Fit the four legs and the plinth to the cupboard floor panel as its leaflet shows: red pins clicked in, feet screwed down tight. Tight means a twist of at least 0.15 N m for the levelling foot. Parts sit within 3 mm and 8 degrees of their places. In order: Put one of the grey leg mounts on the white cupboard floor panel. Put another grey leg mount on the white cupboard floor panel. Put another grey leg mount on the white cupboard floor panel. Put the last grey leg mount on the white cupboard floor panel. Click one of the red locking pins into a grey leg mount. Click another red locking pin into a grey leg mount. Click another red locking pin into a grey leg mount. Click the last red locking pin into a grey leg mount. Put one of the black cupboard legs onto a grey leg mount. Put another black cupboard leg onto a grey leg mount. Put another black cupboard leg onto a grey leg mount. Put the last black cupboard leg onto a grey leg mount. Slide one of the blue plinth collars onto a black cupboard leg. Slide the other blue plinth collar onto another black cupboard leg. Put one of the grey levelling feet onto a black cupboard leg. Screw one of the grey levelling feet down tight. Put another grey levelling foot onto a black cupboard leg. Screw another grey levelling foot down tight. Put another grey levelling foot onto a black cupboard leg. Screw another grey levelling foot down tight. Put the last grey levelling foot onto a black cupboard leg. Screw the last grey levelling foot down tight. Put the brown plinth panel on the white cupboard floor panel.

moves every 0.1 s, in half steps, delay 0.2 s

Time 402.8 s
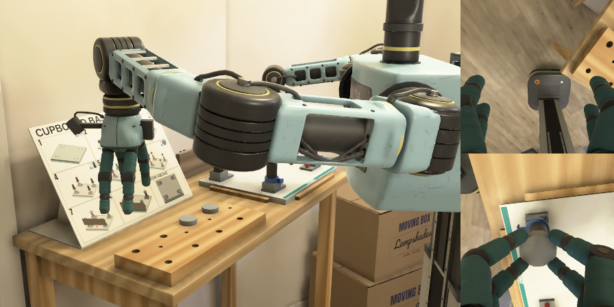C515 R529607624500600500423500563021t519483630i519520630m481520630r481482631e603541609 L454578467500600500507500600112t519566631i519434631m481434631r481566631e499536406

R501500498500620500500i502482493m502481492r502517493
R501500496500628500500i502482493m502481492r502517493e497500501
R503500497502630501500i502482493m502481493r502517494
R503500499501630503500i502482493m502481493r502517494e503504499
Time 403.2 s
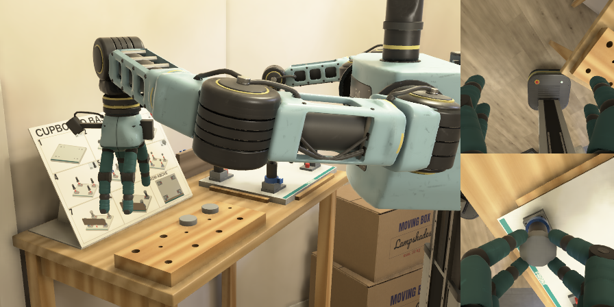C515 R529607624500600500458500591021t519482630i519520630m481520630r481482631e603541609 L454578467500600500507500600112t519566631i519434631m481434631r481566631e499535406

R503500499499630502500i502482493m502481493r502517494
R503500499499630502500i502482493m502481492r502517493
R503500499500630500500i502482493m502481492r502517493e495502502
R503500499500628500500i502482493m502481492r502517493
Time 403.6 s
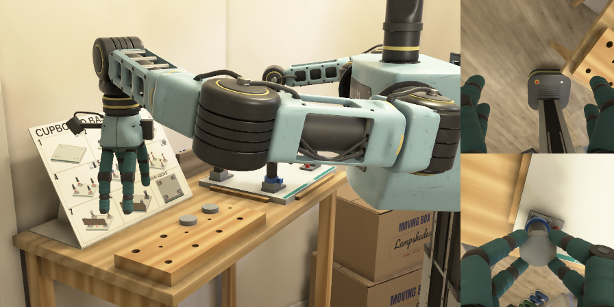C515 R529607624500600500536500593021t519482630i519520630m481520630r481482631e604542609 L454578467500600500507500600112t519566631i519434631m481434631r481566631e499536406

R501500496500628500500i502482493m502481492r502517493e495506502
R503500497500630500500i502482493m502481493r502517494
R503500497500630500500i502482493m502481493r502517494e495504502
R503500499500630500500i502482493m502481493r502517494
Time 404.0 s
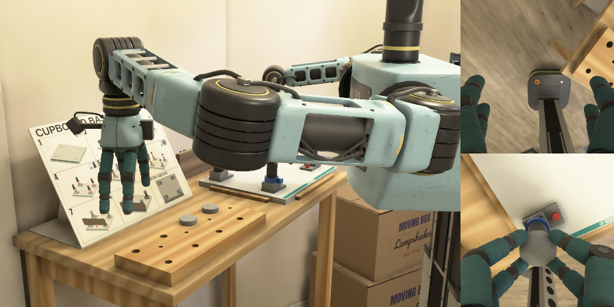C515 R529607624500600500592500540021t519482630i519520630m481520630r481482631e603542609 L454578467500600500507500600112t519566631i519434631m481434631r481566631e499536406

R503500499500630500500i502482493m502481492r502517493
R503500497500630500500i502482493m502481492r502517493e497502501
R503500497500630500500i502482493m502481492r502517493
R501500496500630500500i502482493m502481493r502517494
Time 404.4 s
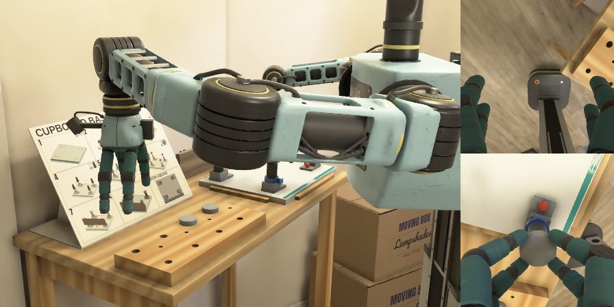C515 R529607624500600500593500462021t519482630i519520630m481520630r481482631e604541609 L454578467500600500507500600112t519566631i519434631m481434631r481566631e499535406

R501500498500630500500i502482493m502481493r502517494e492504503
R501500498500628500500i502482493m502481493r502517494
R503500499500628500500i502482493m502481493r502517494
R503500497498630499500i502482493m502481492r502517493e499504502
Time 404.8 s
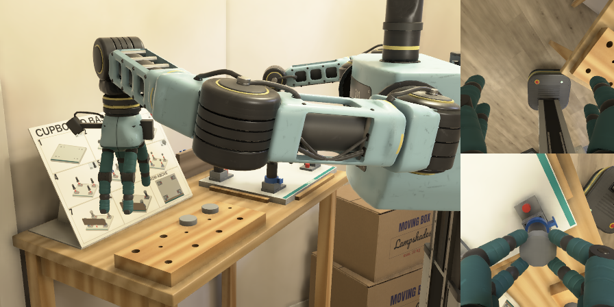C515 R529607624499600500538501407021t519482630i519520630m481520630r481482631e604541609 L454578467500600500507500600112t519566631i519434631m481434631r481566631e499536406

R503500497498630499500i502482493m502481492r502517493
R501500496500630500500i502482493m502481493r502517494
R503500497500630500500i502482493m502481493r502517494e497500501
R501500496500616500500i502482493m502481493r502517494
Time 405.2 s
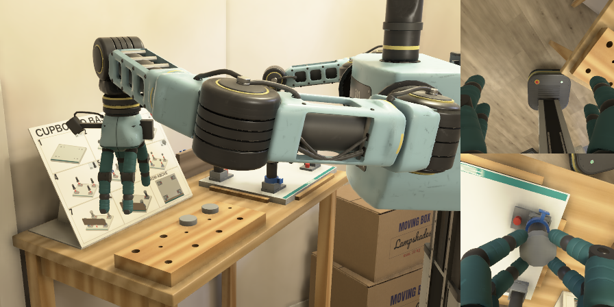C515 R529607624500600500460500408021t519482630i519520630m481520630r481482630e604542609 L454578467500600500507500600112t519566631i519434631m481434631r481566631e499535406

R503500497499576502500t499511497i502482493m502481493r502517494
R501500498500536500500i502482493m502481493r502517494
Ri502482493m502481493r502517494
Rt499511496i502482493m502481493r502517493
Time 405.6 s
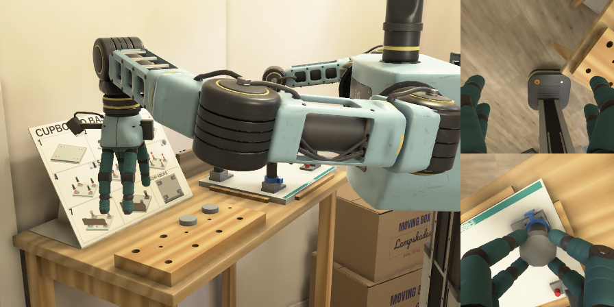C515 R529608624500600501411500455021t519482631i519520630m481520630r481482631e604542609 L454578467500600500507500600112t519566631i519434631m481434631r481566631e499536406

Ri502482493m502481493r502517493
Rt499507498i502488496m502488496r502512496
R503500497500496500500t500502499i500497499m500497499r500503499
R503500497500494500500t500498500i500502500m500502500r500498500
R503500499500488500500t500496500i500504500m500504500r500496500
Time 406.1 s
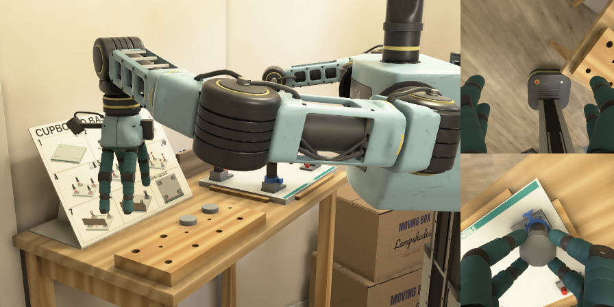C515 R529607624500600501409500459022t519482631i519520630m481520630r481482631e603542609 L454578467500600500507500600112t519566631i519434631m481434631r481566631e499536406

R501500498500472500500t500492500i500507500m500507500r500493500
R501500498500434500500t500491500i500508500m500508500r500492500e502506501
R501498498500396500500t500494500m500506500
R503498499500372500500t500498500i500501500m500501500r500497500
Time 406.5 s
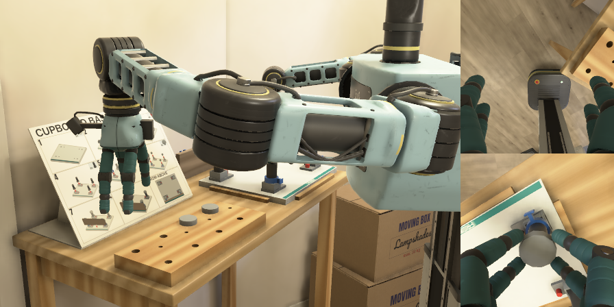C515 R529608624500600501414500449032t519476631i519525630m481525630r481477631e603542609 L454578467500600500507500600112t519566631i519434631m481434631r481566631e499536406

R503498497500364500500i500499501e497502501
R503498497500362500500
R501498498500362500500
R503498499500362500500e497500501
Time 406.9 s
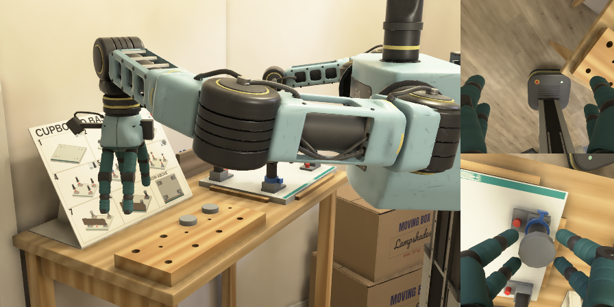C515 R529608624500600500473500404039t519472631i519528631m481528631r481472631e603542609 L454578467500600500507500600112t519566631i519434631m481434631r481566631e499536406

R501498498500362500500
R501498498502362501500
R503498497502364501500e500500500
R503498497502364501500
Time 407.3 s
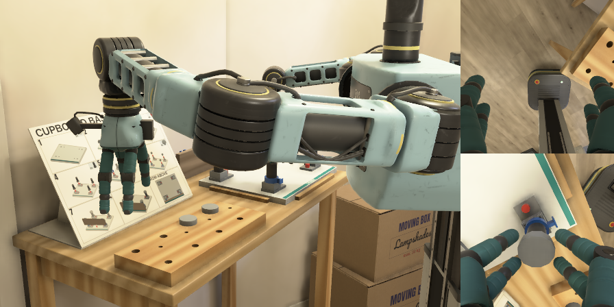C515 R529608624500600500554500416039t519472631i519527631m481527631r481472631e603542609 L454578467500600500507500600112t519566631i519434631m481434631r481566631e499536406

R503498497500362500500m500500501e497502501
R501498498500362500500
R501498498500362500500e495504502
R501498498502364501500
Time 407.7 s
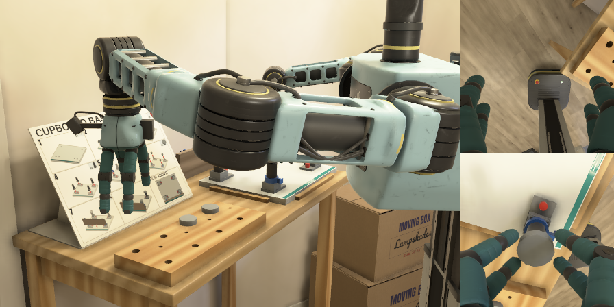C515 R529608624500600500599500485039t519472631i519527631m481527631r481472631e604541609 L454578467500600500507500600112t519566631i519434631m481434631r481566631e499536406

R503498499502362501500
R503498499500362500500e502502501
R503498497500362500500
R501498498500362500500
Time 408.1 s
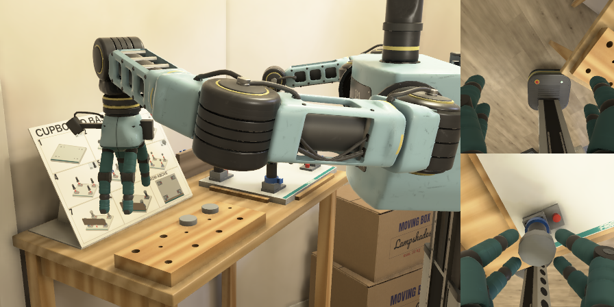C515 R529608624500600500577500564039t519472631i519527631m481528631r481472631e603541609 L454578467500600500507500600112t519566631i519434631m481434631r481566631e499536406

R503500499500362500500e497500501
R501498498500364500500
R503498497500378500500
R503498497500418500500
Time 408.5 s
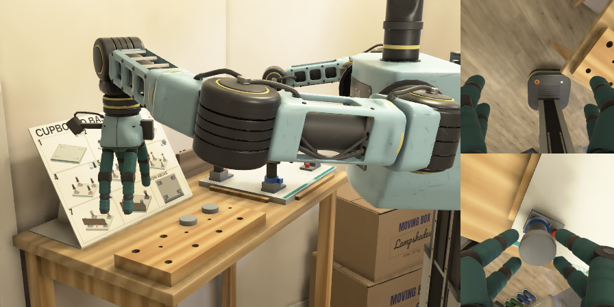C515 R529608624500600500503500600039t519472631i519527631m481527631r481472631e603541609 L454578467500600500507500600112t519566631i519434631m481434631r481566631e499535406

hold
R501498498
hold
hold
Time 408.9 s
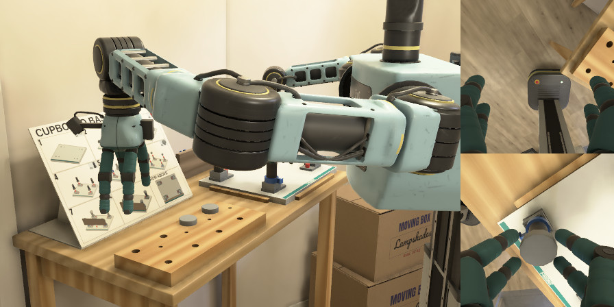C515 R529608624500600500458500591039t519472631i519527631m481527631r481472631e603541609 L454578467500600500507500600112t519566631i519434631m481434631r481566631e499536406

Rt500505500i500495500m500494500r500504500
R503498499502502501500
R503498499502506501500t500505500i500495500m500494500r500504500
R501498496500516500500t500505500i500495500m500494500r500504500e502510501
R501500496500550500500t500505500i500495500m500494500r500504500
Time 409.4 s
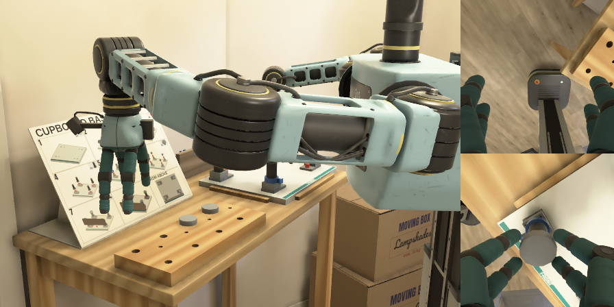C515 R529608624500600500458500591032t519476631i519524631m481524631r481475631e603541609 L454578467500600500507500600112t519566631i519434631m481434631r481566631e499536406

R501500498500588500500t499500500i500495500m500499500r500504501
R503500499500616500500t500501500i500498500m500497499r500501500
R503500499500626500500t500506498i500492497m500489496r500507498e502504501
R503500497500626500500t500512496i500485494m500482493r500514495
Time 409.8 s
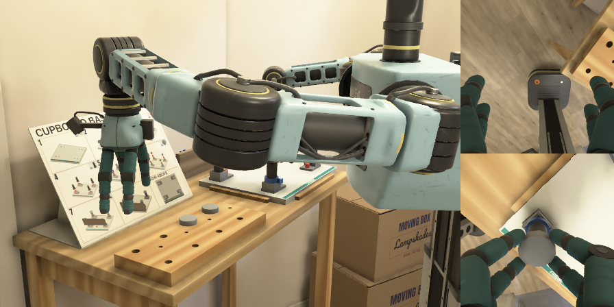C515 R529608624500600500483500599025t519479631i519521632m481521632r481478631e603542609 L454578467500600500507500600112t519566631i519434631m481434631r481566631e499536406

R503500499500626500500t500514495i500480492m500478491r500519493
R503498497502626501500e500500500
R501498498502628501500i500482493m500480492
R501498496502628501500
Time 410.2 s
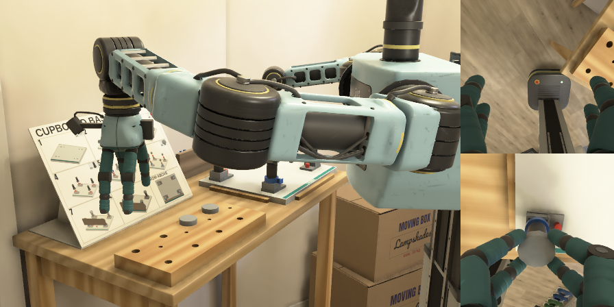C515 R529608624500600500557500582022t519480631i519519631m481519631r481480631e603542609 L454578467500600500507500600112t519566631i519434631m481434631r481566631e499535406

R501498498500628500500e499504502
R503498499500626500500
R503498499500626500500
R503498497500628500500e497502501
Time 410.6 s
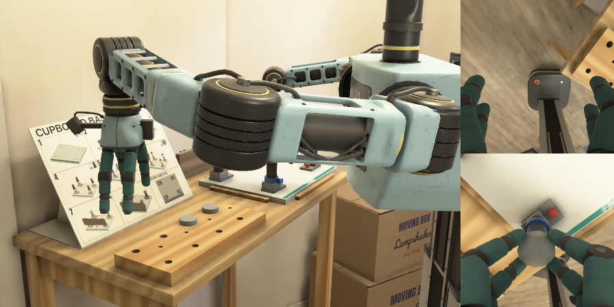C515 R529608624500600500598500518021t519481630i519518631m481519631r481480631e603541609 L454578467500600500507500600112t519566631i519434631m481434631r481566631e499536406

R501498496500628500500
R501498496500628500500
R501498498500626500500e499504502
R503498499500626500500
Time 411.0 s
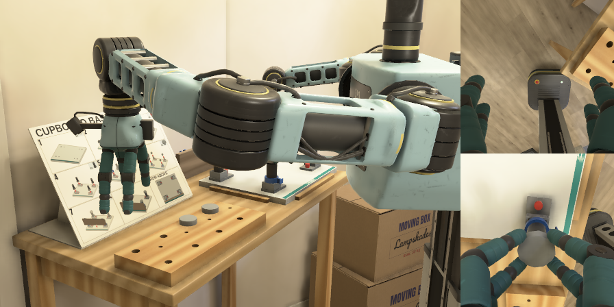C515 R529608624500600500583500444021t519481630i519518631m481519631r481480631e603542609 L454578467500600500507500600112t519566631i519434631m481434631r481566631e499536406

R503500499500628500500
R503500497500628500500e497500501
R501498496500628500500
R501498496500626500500e499508502
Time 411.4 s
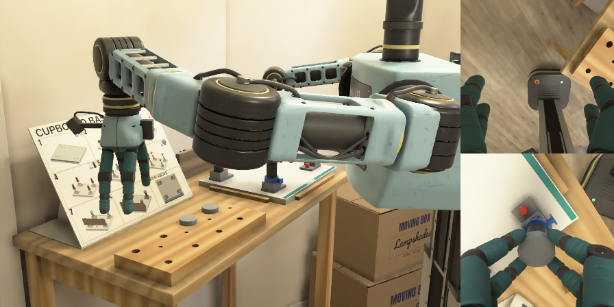C515 R529608624499600500520500402021t519481630i519518631m481519631r481480631e604542609 L454578467500600500507500600112t519566631i519434631m481434631r481566631e499535406

R503498497500626500500
R503498497500626500500
R503498497498620499500
R501498498497584501500
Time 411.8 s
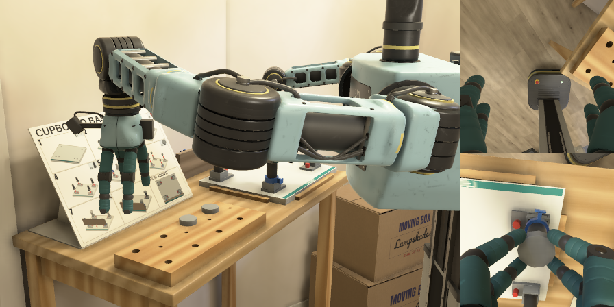C515 R529608624500600501445500417021t519481630i519518631m481519631r481480631e604542609 L454578467500600500507500600112t519566631i519434631m481434631r481566631e499535406

R501498498499544502500
hold
R503498497500502500500
hold
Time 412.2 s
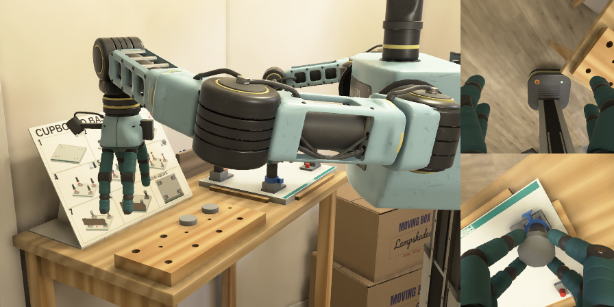C515 R529608624500600500409500459021t519481630i519518631m481519631r481480631e603542609 L454578467500600500507500600112t519566631i519434631m481434631r481566631e499535406

Rt499509497i500486495m500485495r500514495
R503498499500498500500t500503500i500495499m500495499r500505499
R503498499500496500500t500499500i500501500m500501500r500499500e497506501
R503498497500490500500t500497500i500503500m500503500r500497500e497508501
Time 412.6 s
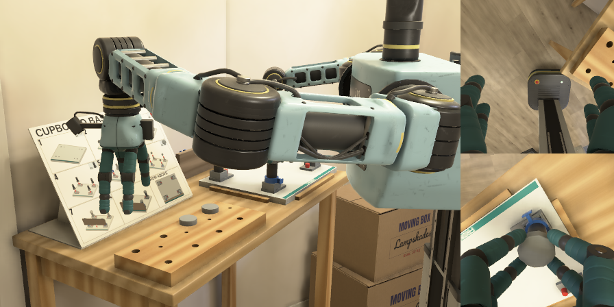C515 R529608624500600500409500459022t519481630i519519631m481519631r481480631e603542609 L454578467500600500507500600112t519566631i519434631m481434631r481566631e499535406

R501498496500480500500t500495500i500505500m500505500r500495500
R501498498500442500500t499493500i500507500m500507500r500493500
R501498498500402500500e495498502
R503498499500374500500t499497500m500503500r500498500
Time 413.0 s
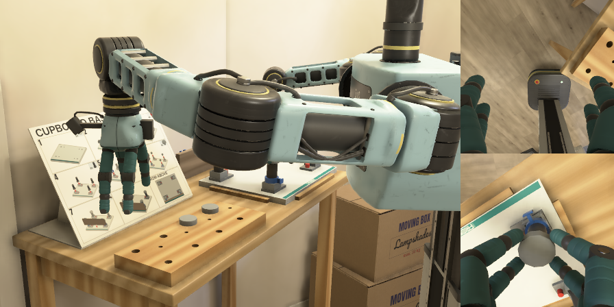C515 R529608624500600500412500452030t519477631i519523631m481523631r481476631e604542609 L454578467500600500507500600112t519566631i519434631m481434631r481566631e499536406

R503498499500366500500i500501500e495502502
R503498499503364499500
R501500496502362501500e497502501
R501500496502362501500
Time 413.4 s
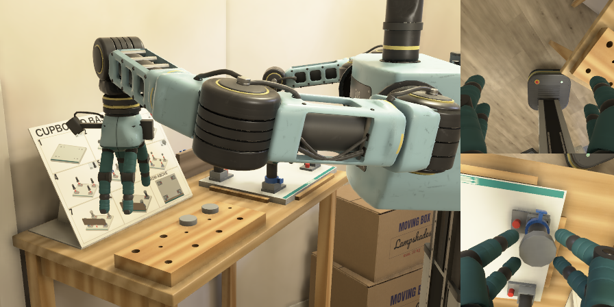C515 R529608624500600500468500405038t518472631i519527631m481527631r481472631e603542609 L454578467500600500507500600112t519566631i519434631m481434631r481566631e499536406

R501498496500362500500e497502501
R503498499500364500500
R503498499500364500500e497500501
R503498499502364501500
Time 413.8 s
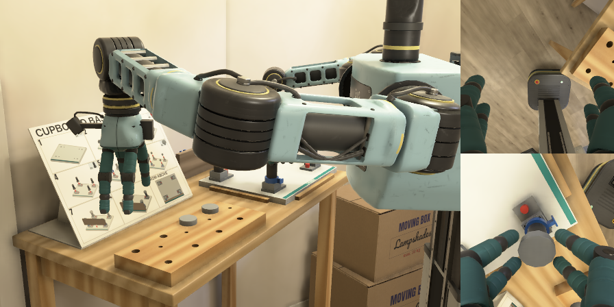C515 R529608624500600500550500413038t518472631i519527631m481527631r481473631e603542609 L454578467500600500507500600112t519566631i519434631m481434631r481566631e499536406

R501498498502362501500e495502502
R501498496502362501500
R501498496500362500500e495504502
R503498497500362500500
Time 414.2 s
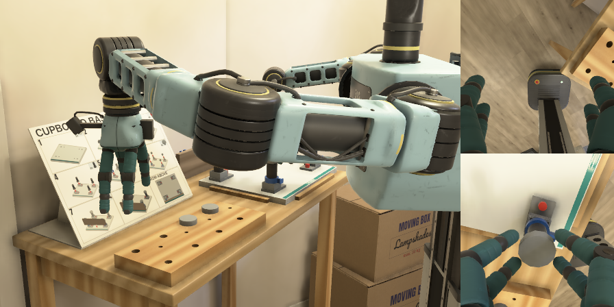C515 R529608624500600500598500479038t518472631i519527631m481527631r481473631e603541609 L454578467500600500507500600112t519566631i519434631m481434631r481566631e499536406

R503498499500362500500
R503498499502362501500e500500500
R503498499502364501500
R503498499500364500500e497504501
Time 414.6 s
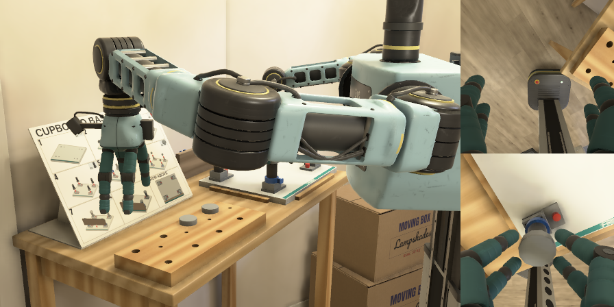C515 R529608624500600500580500560038t518472631i519527631m481527631r481473631e603541609 L454578467500600500507500600112t519566631i519434631m481434631r481566631e499536406

R503498499500364500500
R501498498500362500500
R501498498500370500500e495502502
R501498496500408500500
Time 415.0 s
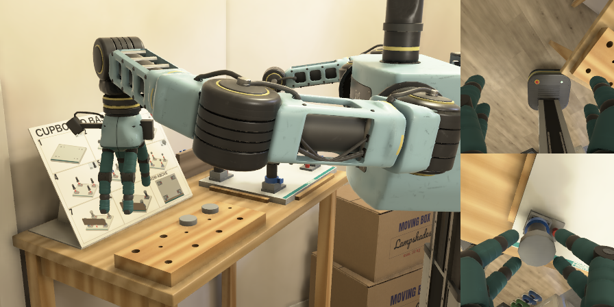C515 R529608624500600500509500600038t518472631i519527631m481527631r481473631e603541609 L454578467500600500507500600112t519566631i519434631m481434631r481566631e499536406

hold
hold
hold
hold
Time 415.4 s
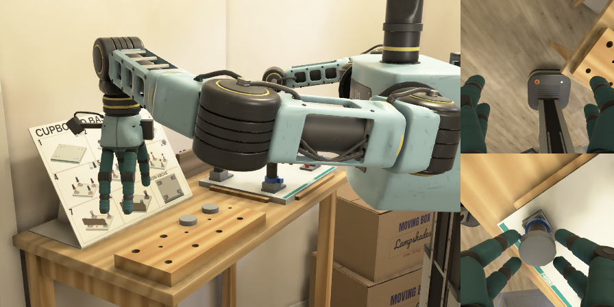C515 R529608624500600500459500591038t518472631i519527631m481527631r481473631e603541609 L454578467500600500507500600112t519566631i519434631m481434631r481566631e499536406

Rt500504500i500495500m500494500r500505500
R503498499500502500500
R503498499500506500500t500504500i500495500m500494500
R503498499500516500500t500504500i500495500m500494500r500504500
R501500498500550500500t500504500i500495500m500494500r500504500
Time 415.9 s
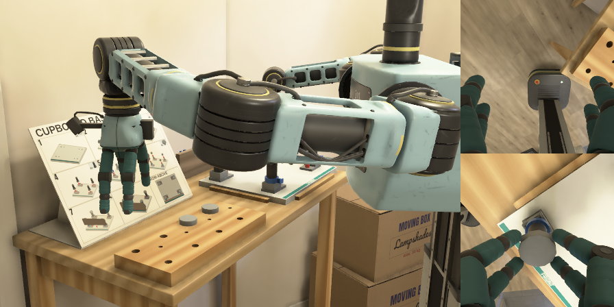C515 R529608624500600500460500592031t518476631i519523631m481523631r481476631e603541609 L454578467500600500507500600112t519566631i519434631m481434631r481566631e499536406

R501500498500588500500t500499500i500495500m500499500r500504500e499504502
R501500496500614500500t500502500i500497499m500495499r500502500
R503500497502624501500t500507498i500490496m500488495r500509497
R503500497502626501500t500512496i500483493m500481492r500516494e500500500
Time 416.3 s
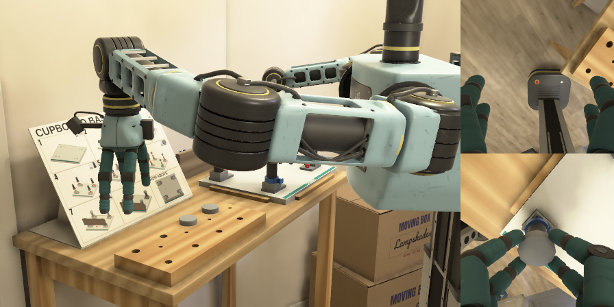C515 R529608624500600500494500600027t518477631i519520632m481521632r481479631e603541609 L454578467500600500507500600112t519566631i519434631m481434631r481566631e499536406

R503498499500628500500t500513495i500481492m500479491r500519492
R501498498500628500500t500512496i500482493m500481492
R501498498500626500500r500518493e499504502
R501498496500626500500
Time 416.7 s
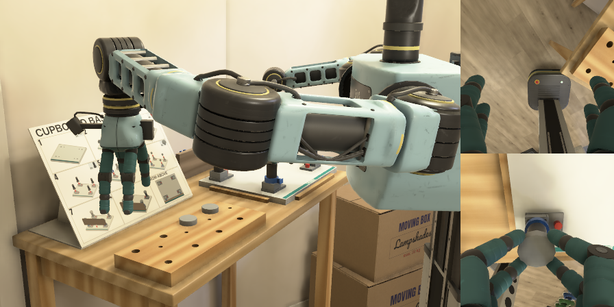C515 R529608624500600500565500576023t519480630i519519630m481518631r481480630e603541609 L454578467500600500507500600112t519566631i519434631m481434631r481566631e499536406

R503498497500626500500
R503498497500626500500e497502501
R503498499502626501500
R501498498502628501500
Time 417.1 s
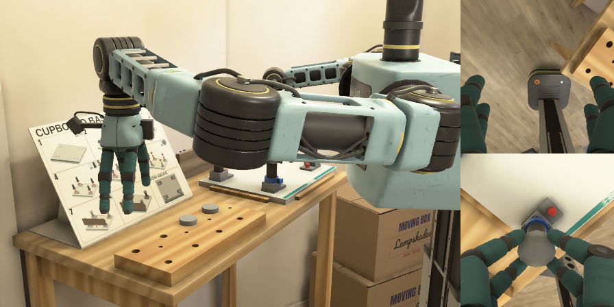C515 R529608624500600500600500508022t519480630i519519630m481518631r481480630e603542609 L454578467500600500507500600112t519566631i519434631m481434631r481566631e499535406

R501498498500628500500e499504502
R501498496500626500500
R503498497500626500500
R503500497500626500500e497502501
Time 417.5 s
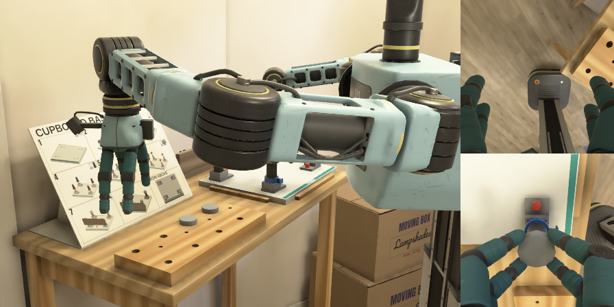C515 R529609624500600500577500436022t519480630i519519630m481518631r481480630e603542609 L454578467500600500507500600112t519566631i519434631m481434631r481566631e499536406

R503498499500628500500
R503498499500626500500
R503498499500626500500e499504502
R503500497499626502500
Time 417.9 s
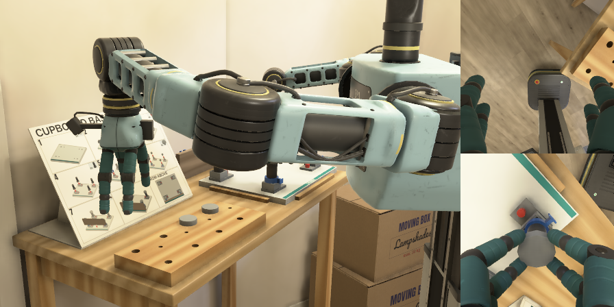C515 R529609624500600501510501400022t519480630i519519630m481518631r481480630e603542609 L454578467500600500507500600112t519566631i519434631m481434631r481566631e499536406

R501498496499628502500
R501498496500628500500e499504502
R501498496500620500500
R501498498500584500500
